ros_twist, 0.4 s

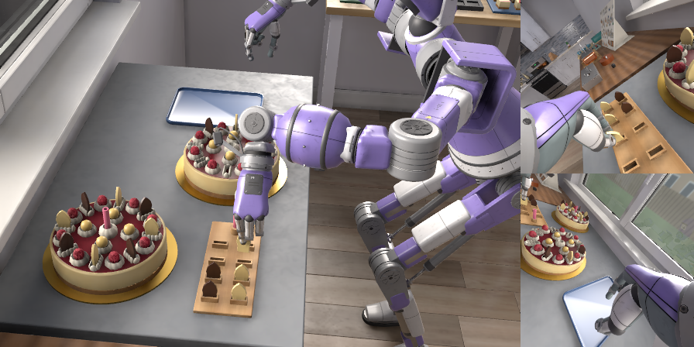R 477 -172 972, 0 0 -100, 94 34 0, 25, tips 15 19 125, 15 75 126, 6 43 74, -10 40 66. L 570 435 879, 0 0 -100, -18 -98 0, 0, tips 15 -36 125, 17 -51 126, 6 -43 69, -10 -40 61. Base. Camera 678 1414 1756, -11 -80 -59, -99 10 4

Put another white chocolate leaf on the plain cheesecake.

right_twist: {linear: {x: 0.000, y: 0.000, z: 0.000}, angular: {x: 0.00, y: 0.00, z: 0.00}}
right_gripper: {position: 0.025}
right_thumb: {thumb_x: 0.000, thumb_y: 0.000, thumb_z: 0.000}
right_index: {index_x: 0.000, index_y: 0.000, index_z: 0.000}
right_middle: {middle_x: 0.000, middle_y: 0.000, middle_z: 0.000}
right_ring: {ring_x: 0.000, ring_y: 0.000, ring_z: 0.000}
left_twist: {linear: {x: 0.045, y: -0.179, z: 0.106}, angular: {x: 0.00, y: -0.01, z: 0.05}}
left_gripper: {position: 0.000}
left_thumb: {thumb_x: 0.000, thumb_y: 0.000, thumb_z: 0.000}
left_index: {index_x: 0.000, index_y: 0.000, index_z: 0.000}
left_middle: {middle_x: 0.000, middle_y: 0.000, middle_z: -0.004}
left_ring: {ring_x: 0.000, ring_y: -0.003, ring_z: -0.002}
cmd_vel: {linear: {x: 0.000, y: 0.000}, angular: {z: 0.000}}
